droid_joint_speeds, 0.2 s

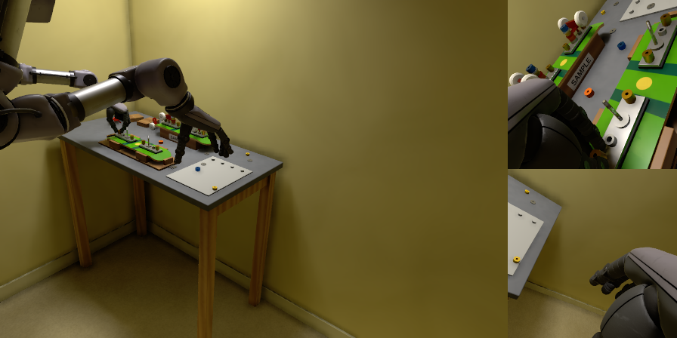R joints -36 30 139 9 -65 24, 306 -329 1006, 0 0 -100, 100 0 0, 96, tips 15 -12 123, 26 105 124, 5 106 125, -16 106 122, -40 102 103. L joints -22 24 105 34 -46 -19, 352 355 848, 1 0 -100, -94 34 -1, 5, tips 16 -36 124, 21 -56 125, 5 -56 125, -12 -42 56, -28 -40 51. Torso joints 764. Base. Camera -116 -1002 1348, 61 67 -43, 77 -64 8

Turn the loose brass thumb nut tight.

[-0.01, 0.02, 0.00, 0.00, 0.01, 0.01, 0.00, 0.000, 0.000, 0.000, 0.000, 0.000, 0.000, 0.000, 0.000, 0.000, 0.000, 0.000, 0.000, 0.000, 0.000, 0.000, -0.05, -0.23, 0.02, -0.66, 0.09, 0.74, 0.93, -0.002, 0.043, 0.012, 0.000, -0.025, 0.008, 0.000, -0.023, 0.008, 0.000, 0.000, 0.000, -0.001, 0.001, 0.007, 0.000, 0.000, 0.000, 0.00]
